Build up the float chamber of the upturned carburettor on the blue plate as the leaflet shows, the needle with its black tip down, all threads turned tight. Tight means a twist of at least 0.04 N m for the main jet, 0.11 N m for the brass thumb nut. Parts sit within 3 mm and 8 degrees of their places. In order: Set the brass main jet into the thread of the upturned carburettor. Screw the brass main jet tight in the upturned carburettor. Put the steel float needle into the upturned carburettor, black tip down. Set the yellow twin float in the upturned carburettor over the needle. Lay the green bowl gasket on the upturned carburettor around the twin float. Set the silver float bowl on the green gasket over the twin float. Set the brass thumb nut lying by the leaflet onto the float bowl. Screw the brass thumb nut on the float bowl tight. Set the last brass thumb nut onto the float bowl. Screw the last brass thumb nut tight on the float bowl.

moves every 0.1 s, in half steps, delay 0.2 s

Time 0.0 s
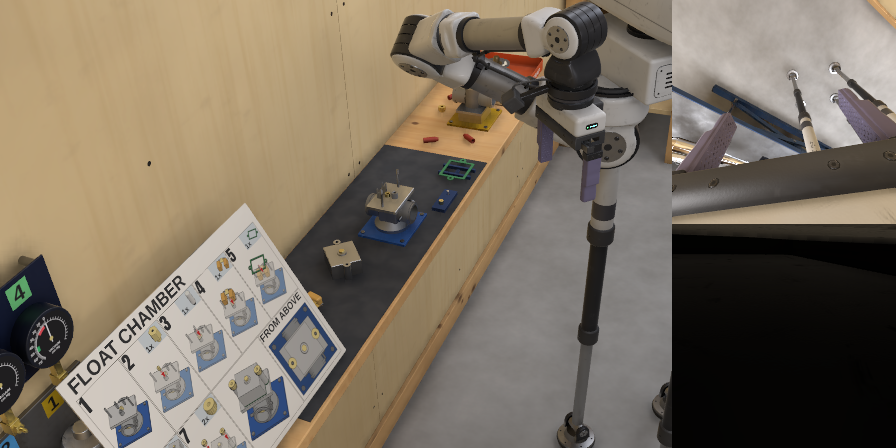C535 R569685526500600500468500595110e522658597

hold
B501501498
B502505494
B505509488
B507514481
B510519474
B512524468
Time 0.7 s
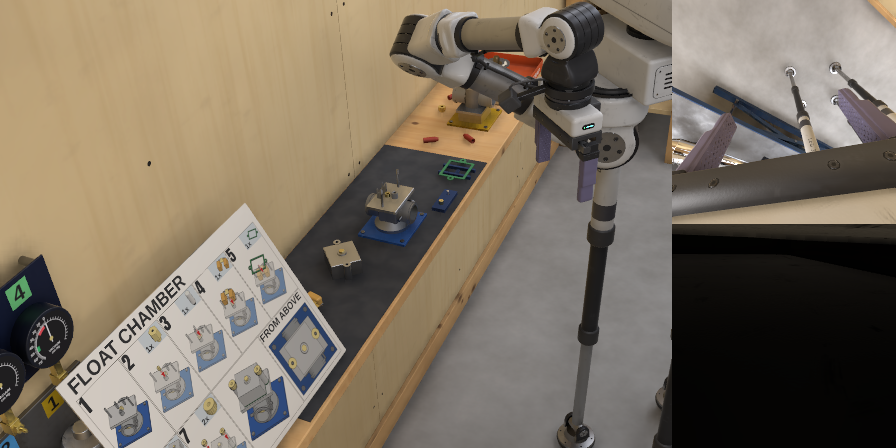C535 R566685526499600499470500595110e521658597

B515528462
B517531457
B519535452
B521537448
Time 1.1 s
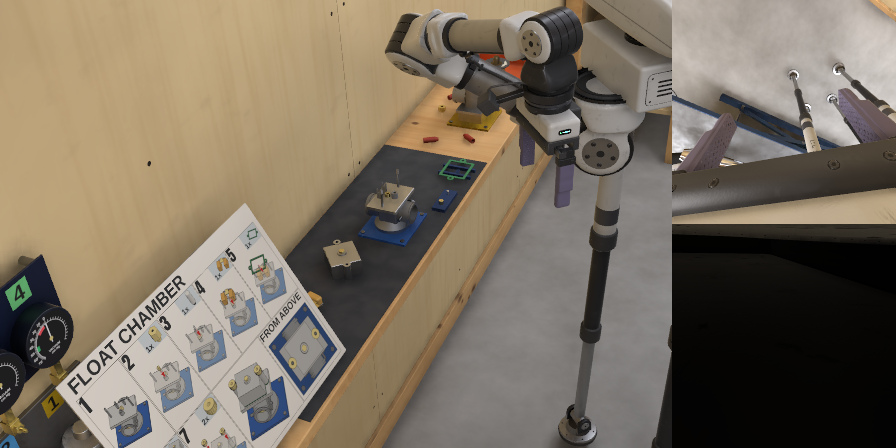C535 R557685523499600500479500598110e519658599

B523540445
B524542442
B525544440
B525545438
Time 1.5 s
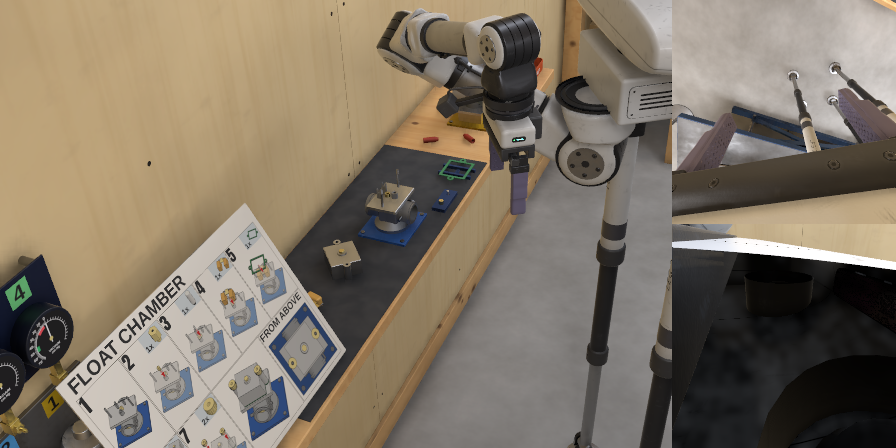C535 R540685522499600500496500600110e515658603

B526545437
B526545437
B526544438
B525544439
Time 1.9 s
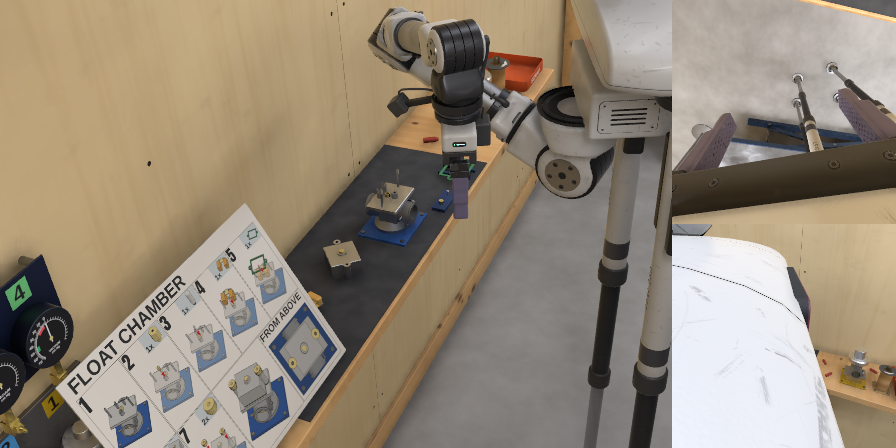C535 R524685523499600500512500599110e512658607

B524542441
B522541444
B521538447
B520535451
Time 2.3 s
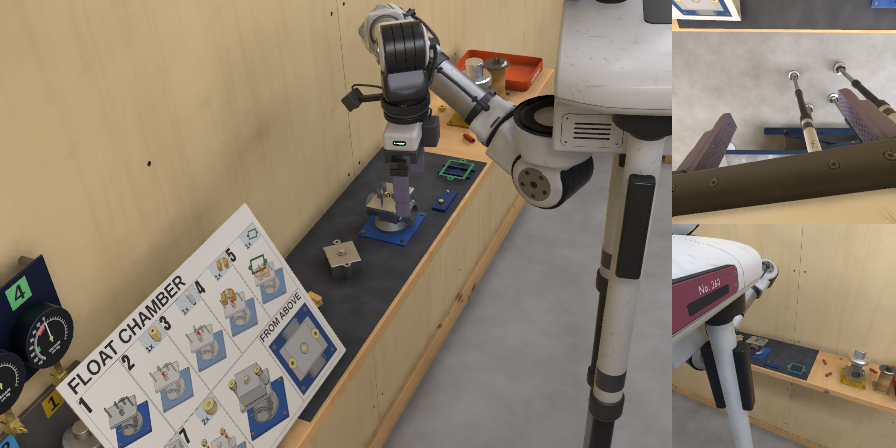C535 R507685527499600500528500596110e510658612

B518532456
B515528461
B513524466
B511520472
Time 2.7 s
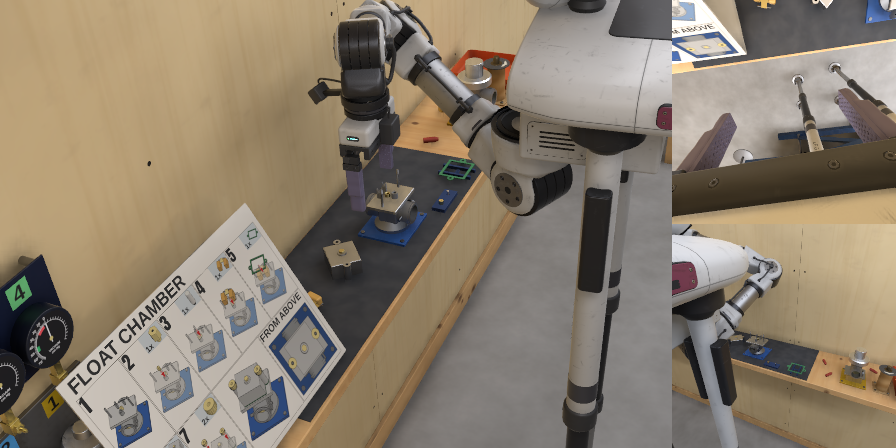C535 R494685533499600500541500591110e508658616

B508516479
B505511486
B503506492
B500503496
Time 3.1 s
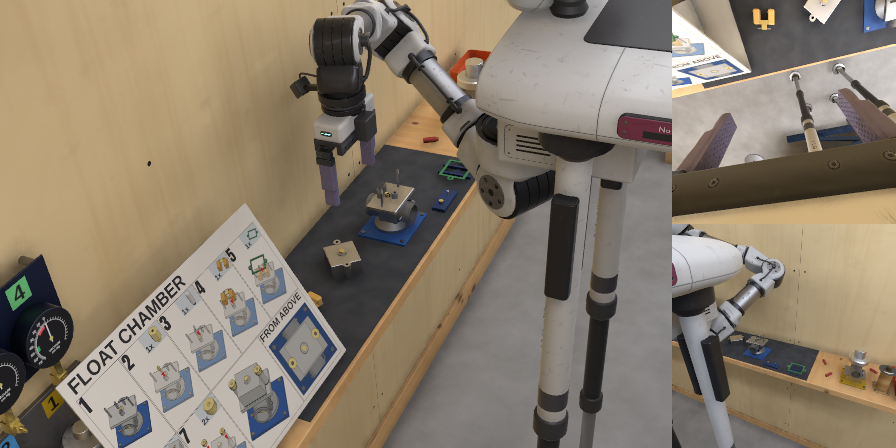C535 R488685536499600500548500588110e508658618

B498504494
B495509488
B492515481
B489520474
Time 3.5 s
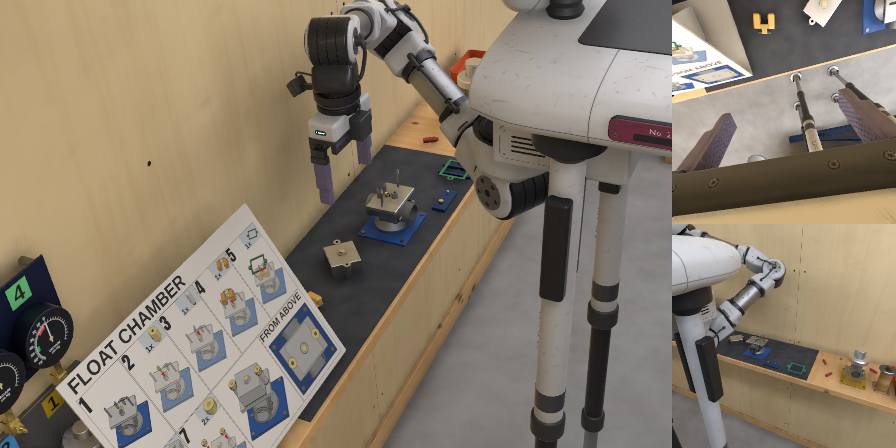C535 R487685537499600500549500587110e510658618

B487524468
B485529462
B483533457
B482536452
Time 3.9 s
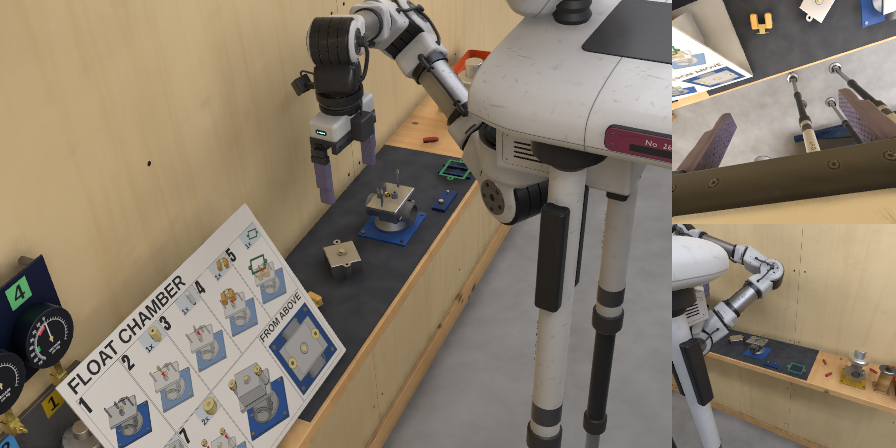C535 R488685537499600500556500583110e518658616

B480539447
B479542444
B477545441
B477547439
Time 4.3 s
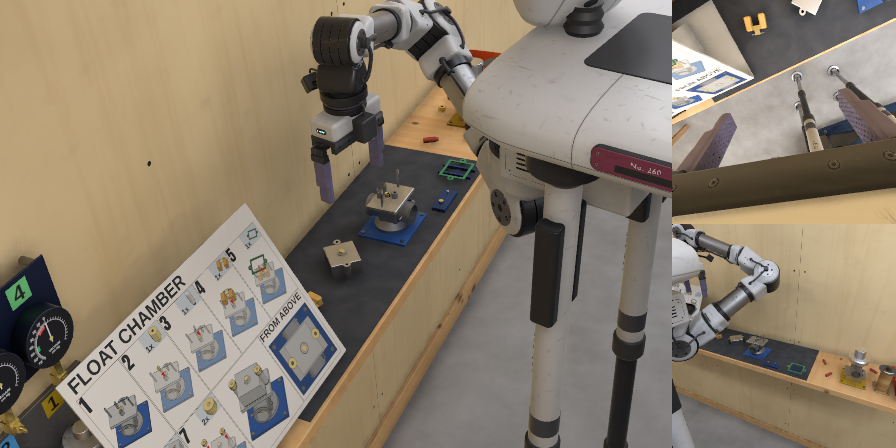C535 R490685536499600500567500574110e530658610

B477548438
B477548437
B476547437
B476547438
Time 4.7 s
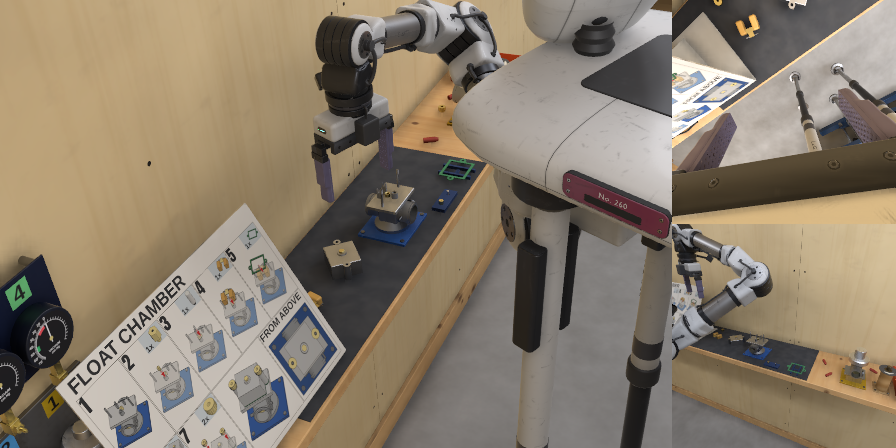C535 R492685535499600500579500562110e544658601

B477546440
B478544442
B479541445
B481539448
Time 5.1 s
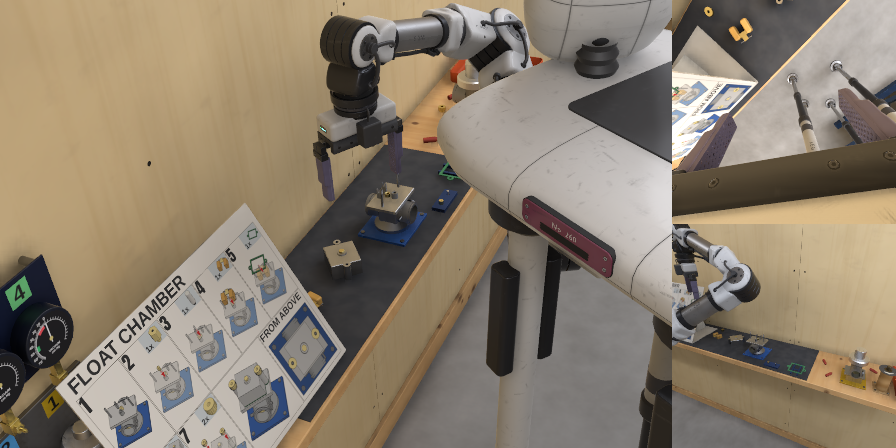C535 R493685534499600500588500547110e557658590

B482536453
B484532458
B485527464
B488522469
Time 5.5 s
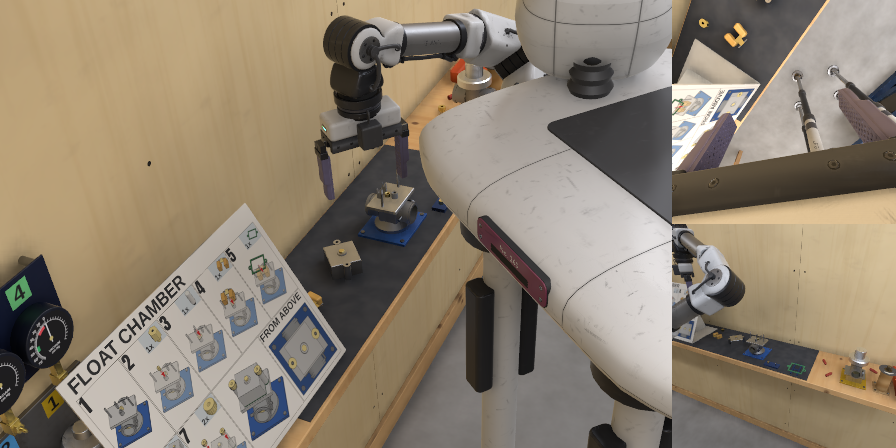C535 R494685533499600500594500534110e565658579

B490518475
B493513482
B495508489
hold
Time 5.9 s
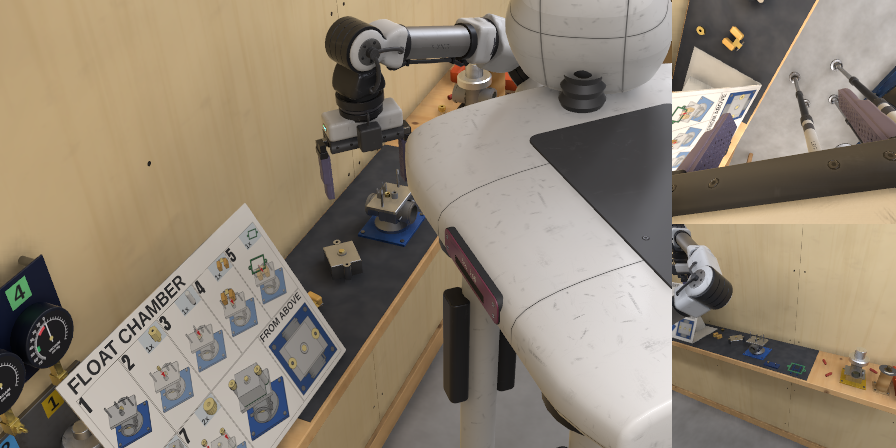C535 R495685532500600500597500526110e569658573

hold
hold
hold
hold
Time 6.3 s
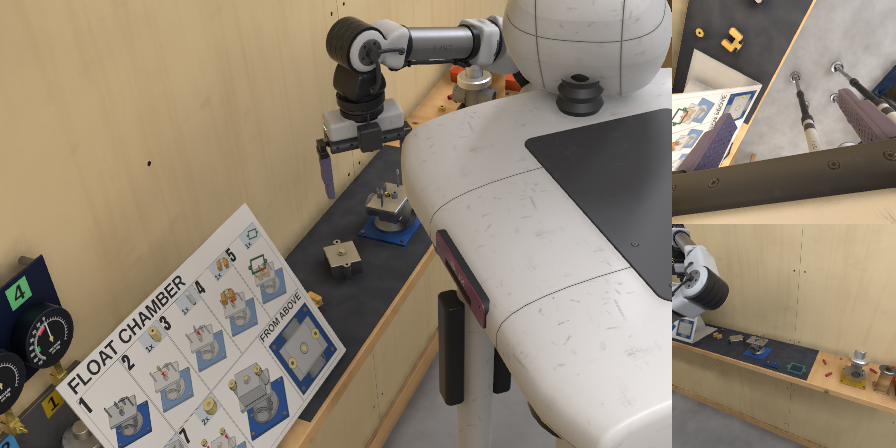C535 R496685532500600500597500525110e569658573

R509500516500502500500
R520504535500504500460
R535520562500510500460
R547540582500516500460e573548503
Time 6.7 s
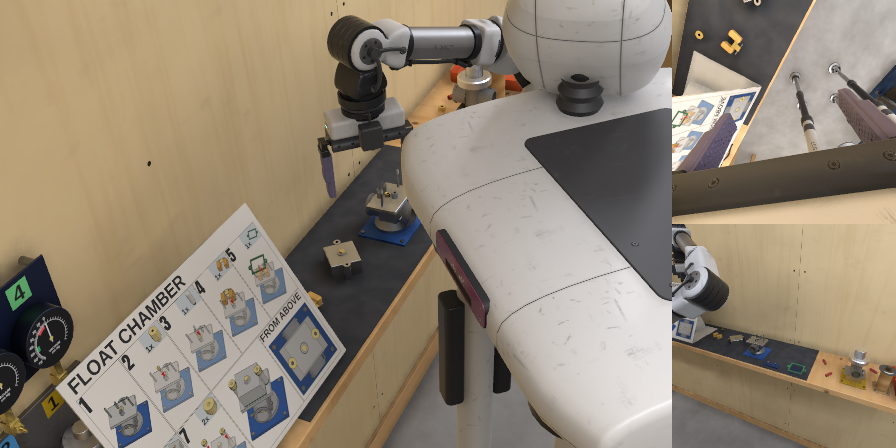C535 R497685535499600500597500524110e572660573

R556556600500524500460e604538483
R561566607500528500460e613522462
R562570610500532500460e605518456
R559572611500534500460e583532467
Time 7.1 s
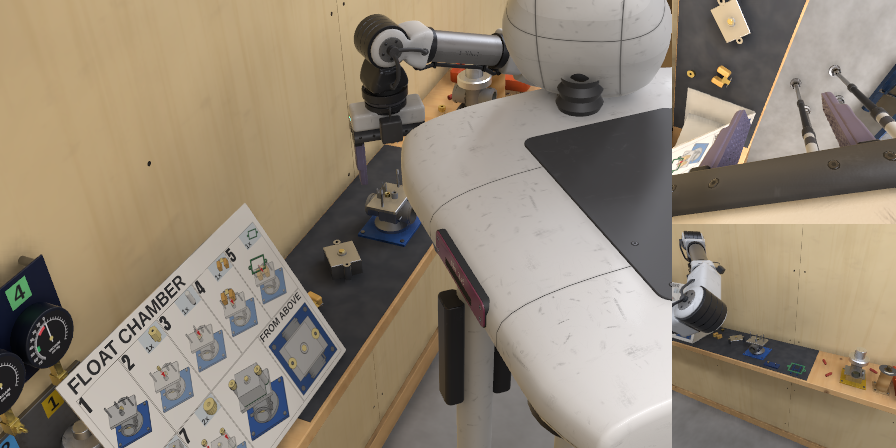C535 R509697556500600500600500506056e591667571

R556574611501534498469e568530470
R555576610501536498500e556514466
R552576611503536499500e544516473
R550576610502534501500e532530487
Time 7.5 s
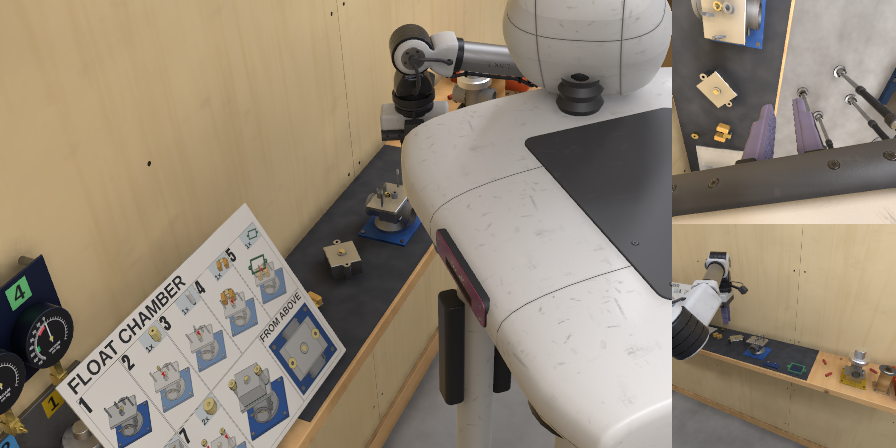C535 R519711576500600499599500485018e606673564

R545580612502532501500
R541582610503530499500
R530578602503526499500
R517572591501520498500
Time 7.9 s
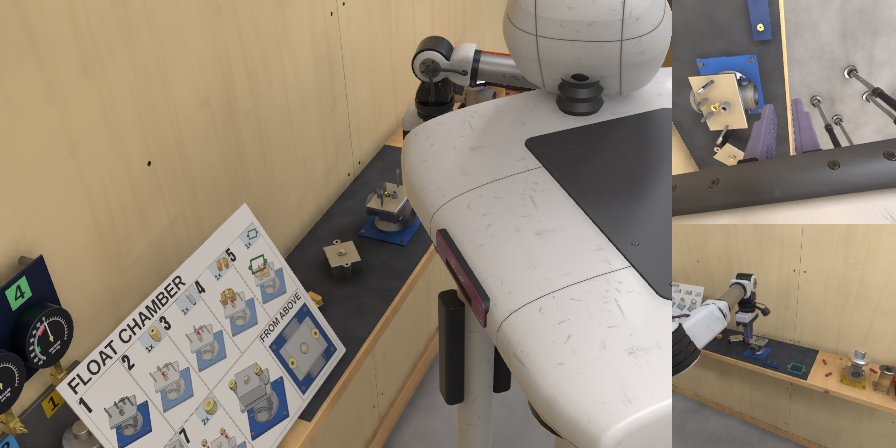C535 R528727598500600500593500463018e610680563

R500554568500512500500
R488536544502506501500
R487516520
R494506508
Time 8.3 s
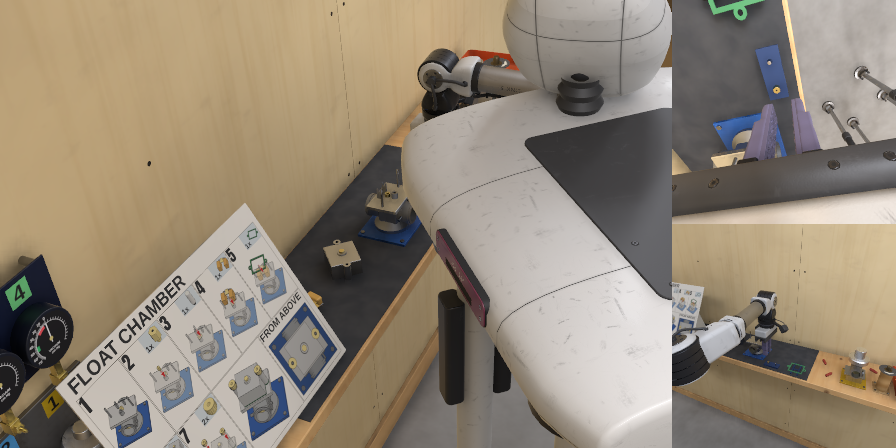C535 R530738612500600499589500454018e607686567

hold
hold
R499514497
R500530496
R500546496
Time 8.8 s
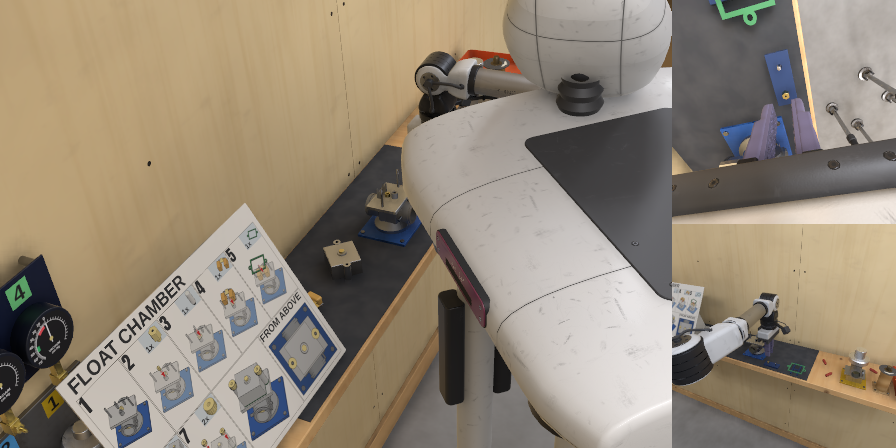C535 R529739613500600500589500454018e607687568

R499552497500502500500
R499542497
R501528498
R500512500
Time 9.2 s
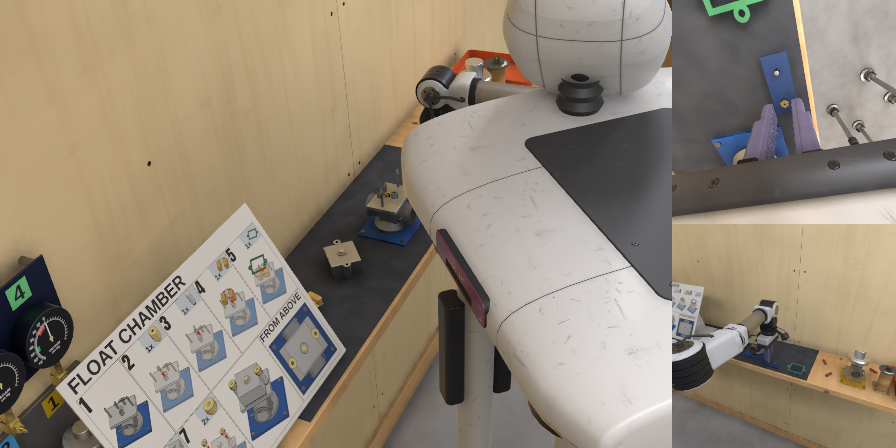C535 R529748612500600500588500453018e607691568

hold
hold
R500500500501500498482
hold
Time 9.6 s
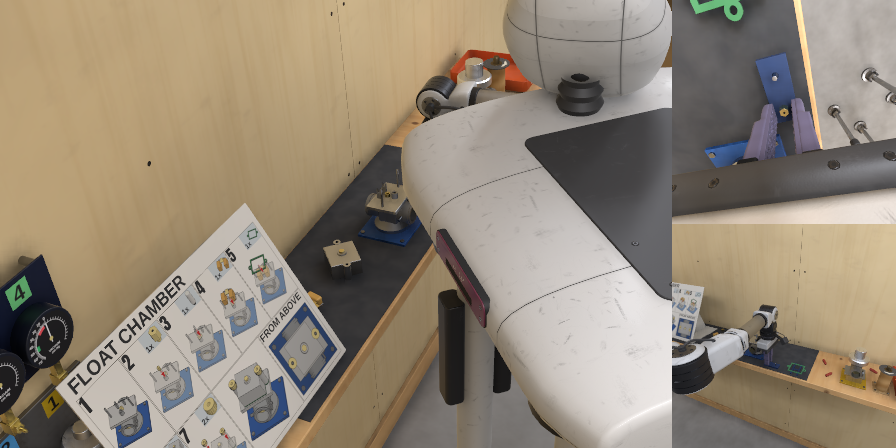C535 R529751612500600500588500453018e607692568

hold
hold
hold
hold
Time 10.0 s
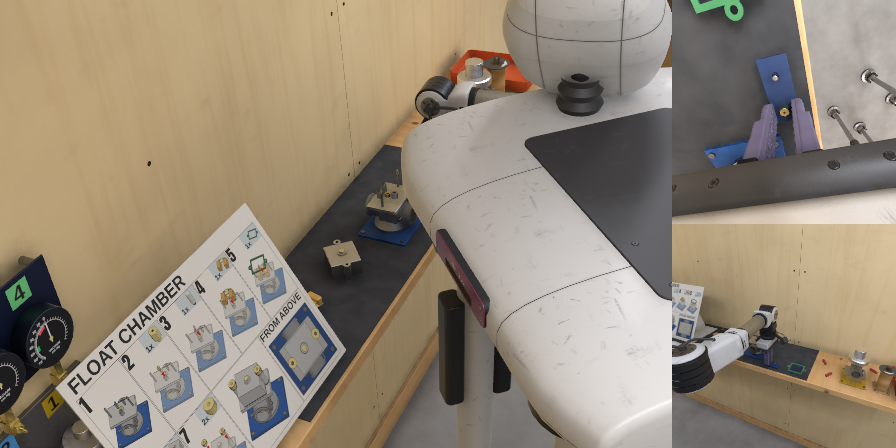C535 R529751612500600500588500453008e607691568

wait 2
R500482500
R496460498499498502500
R481436490499484502500
R459422478500470500500
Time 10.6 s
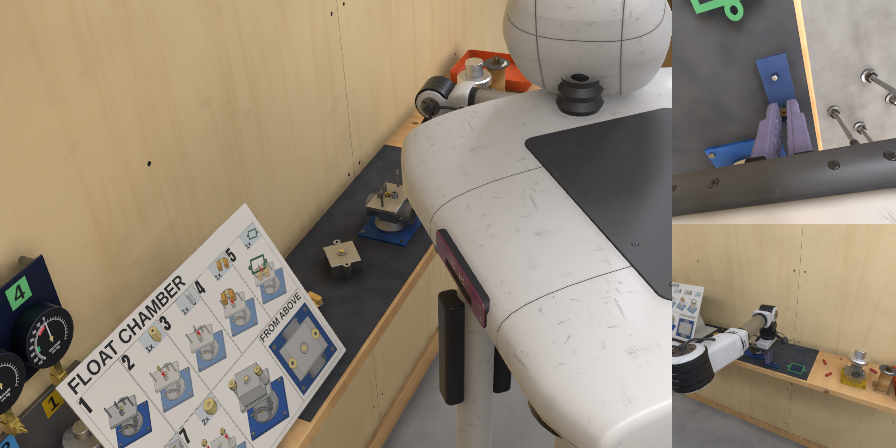C535 R529749612500600500588500453008e607690568

R440416468500454500500
R428420462500446500500
R425430458498446499500
R429442460498454499500
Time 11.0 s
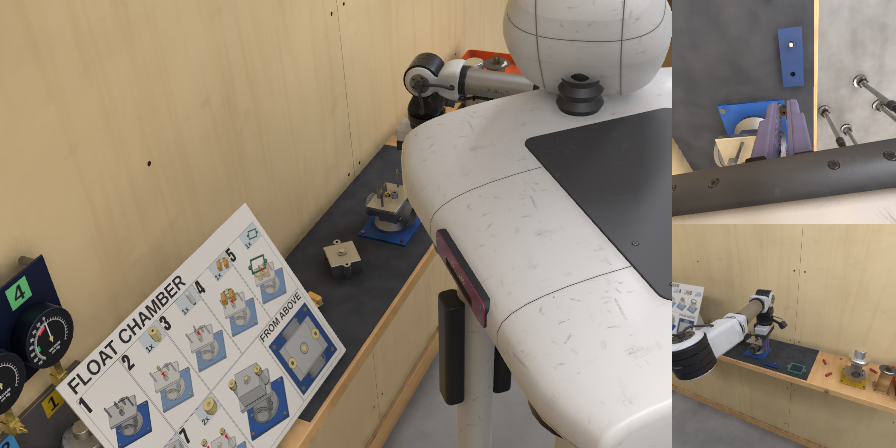C535 R520733607500600500597500476008e601683571

R442466469500470500500
R459486478499484502500
R481498490
hold
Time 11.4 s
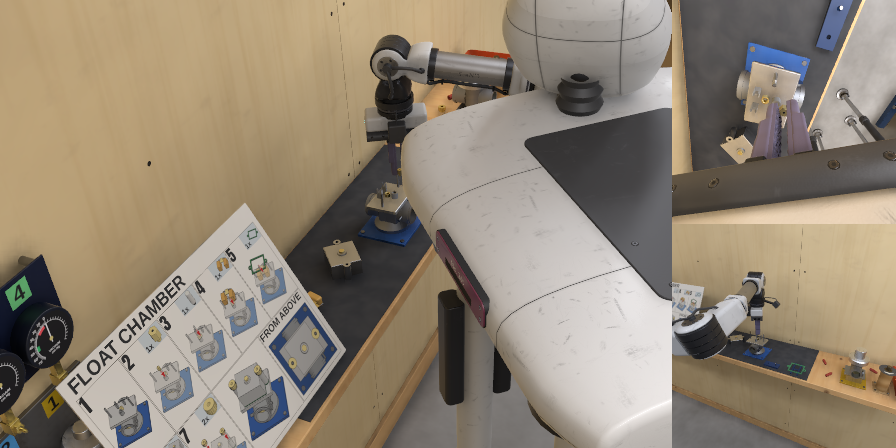C535 R507723600500600500600500503008e591679575

hold
R501518498
R502534496
R504540497
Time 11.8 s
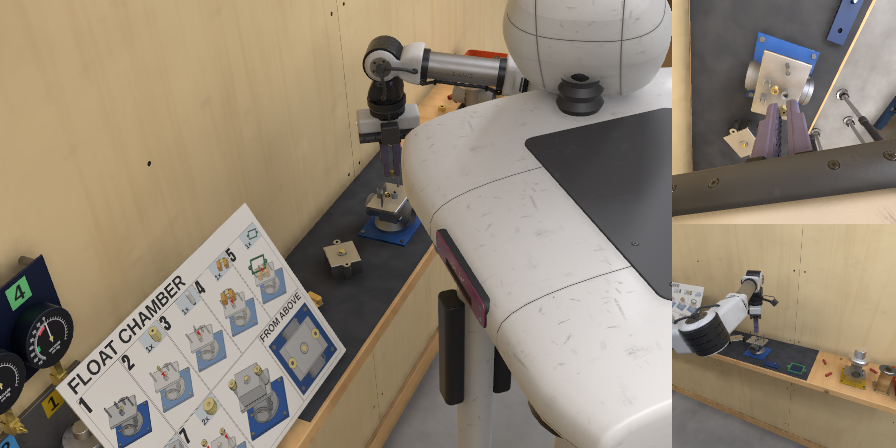C535 R505724599500600500600500505008e591679575

R503534499
R500526500
R500518500
hold
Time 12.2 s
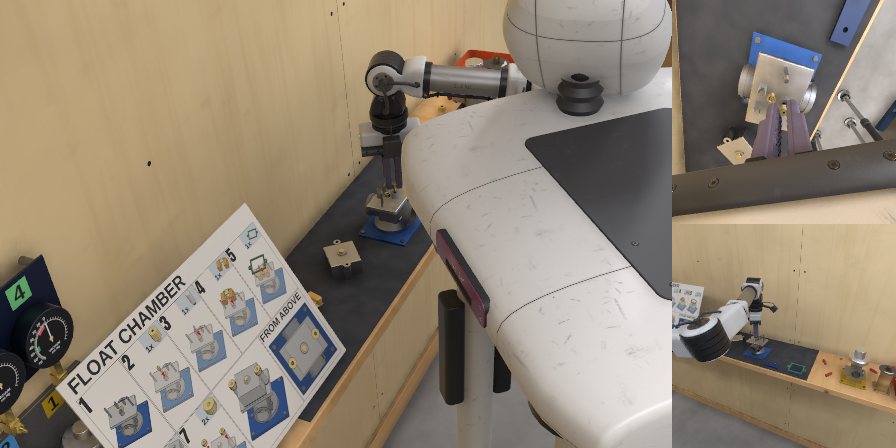C535 R506731599500600500600500504008e592683575

hold
R500504500501548498500
R500504500501596498500
R500504500501622498500
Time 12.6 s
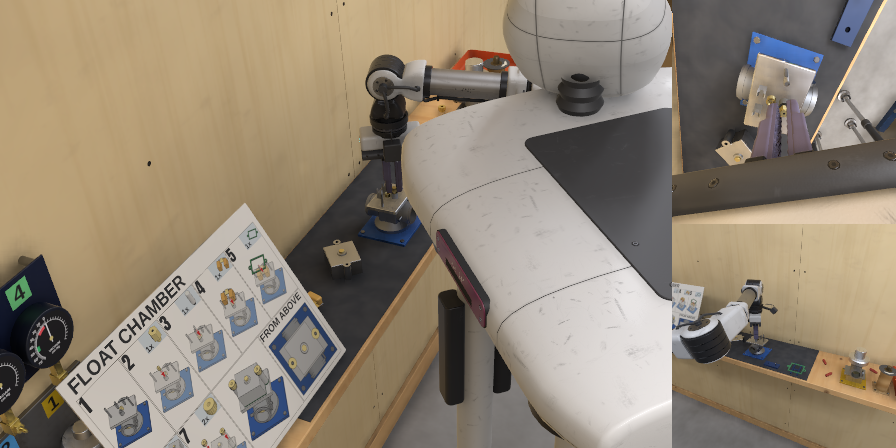C535 R506732599500600500600500494008e592682575

R499502502500624500500
R499502502500624500500
R499502502502624501500
R499502502503624499500
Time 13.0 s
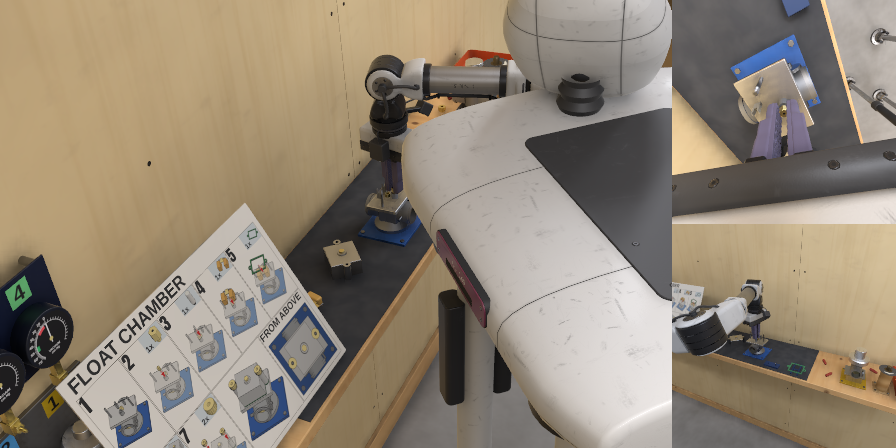C535 R506732599500600499561499421008e592676573

R499502502501626498500e499492497
R499502502500626500500e500500500
R499502502502624501500e501498498
R499502502502624501500e500502500
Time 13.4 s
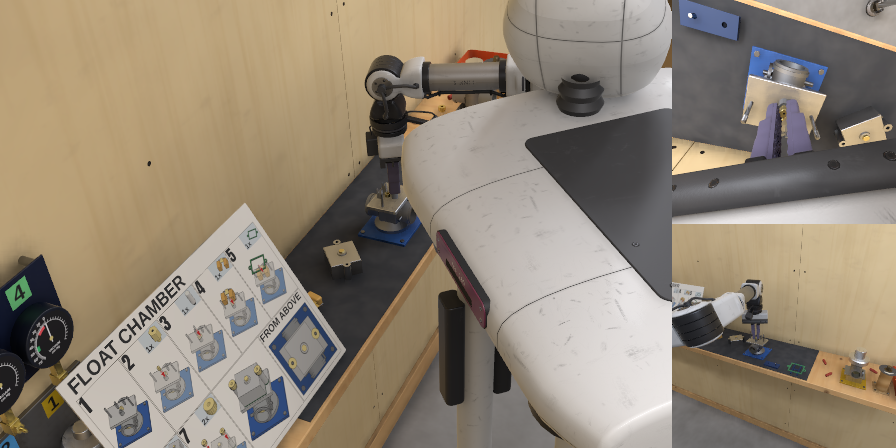C535 R506732598500600499480499402008e592673572

R498502504502624501500
R498502504500624500500e500510504
R498502504501626498500e498504504
R498502504500626500500e499504502
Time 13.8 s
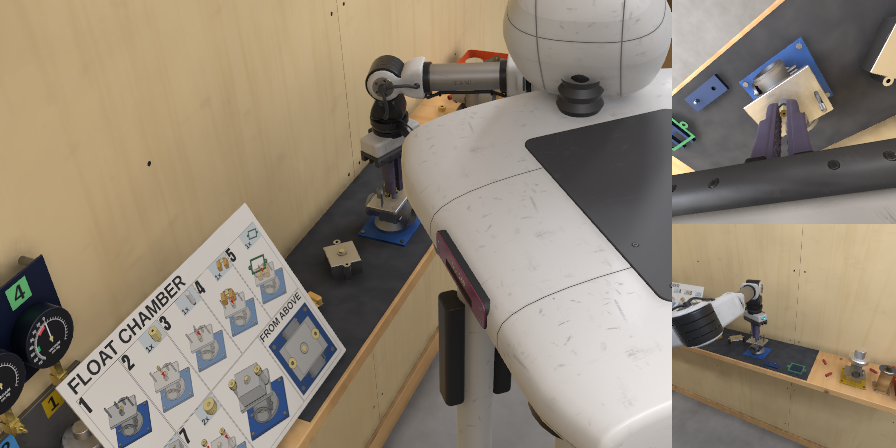C535 R506732598500600500413500451008e592673572

R498502504503624499500e500500500
R498502504503624499500
R500502504500624500500e502504501
R500502504500626500500e502504501
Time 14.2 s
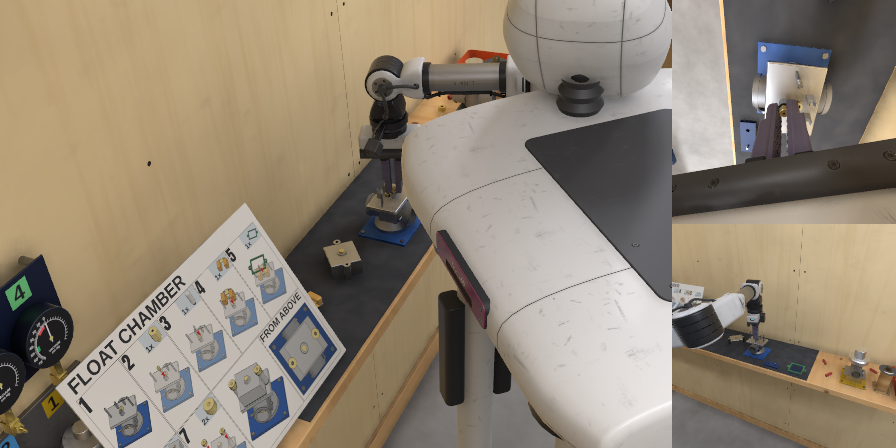C535 R506732598500600500406500535008e592672572

R500502504500626500500
R501502503503624499500
R501500503503616499510e495466488
R501500503501578498507
